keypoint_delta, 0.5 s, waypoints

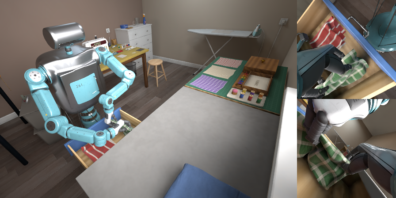R -198 720 680, 46 79 41, 42 -60 68, 0, tips 16 43 122, 20 58 125, 4 57 124. L -295 721 755, 37 80 48, 49 -60 63, 0, tips 16 -42 123, 20 -57 126, 3 -56 124. Base. Camera 1461, -4 58 81, 100 7 0

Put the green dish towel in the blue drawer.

R480513478501502494501502494t504532482i500475487m500488494 L481513477499502498499501498t504465479i499528486m502512494 B500500500
